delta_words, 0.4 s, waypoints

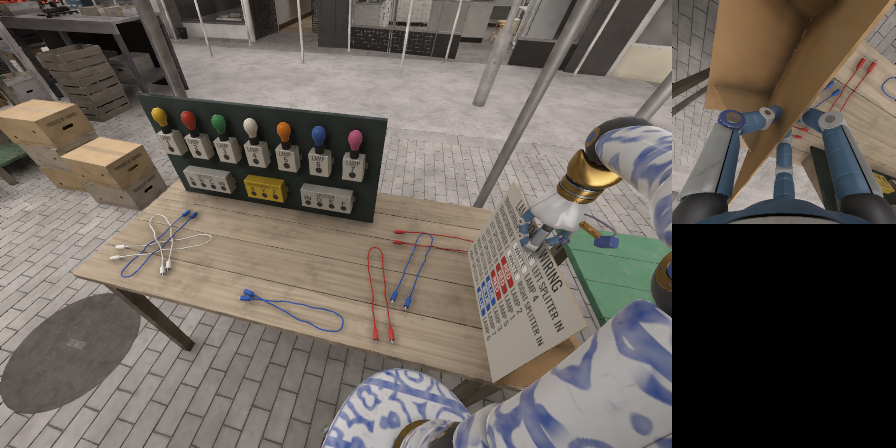R 431 447 367, -2 100 0, -97 -2 26, 0, tips 0 -10 144, 5 3 141, -4 3 142. Base. Head 14 46. Camera 775, 0 72 70, 100 0 0

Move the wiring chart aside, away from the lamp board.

R left 3 down 54 away 16 ccw 1 open 19t500520486i478487481m523487480
